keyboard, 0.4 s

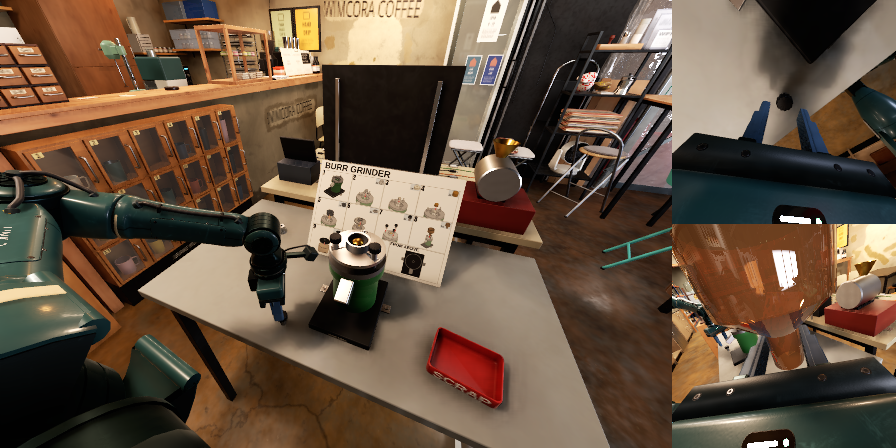R 515 256 226, -60 -1 80, 80 0 60, 42. L -130 466 343, 0 100 0, 16 0 -99, 39. Base. Head 29 35. Camera 531, 0 57 82, 100 0 0

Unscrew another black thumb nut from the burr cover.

R> x10 L> d5 r65 w3 e24
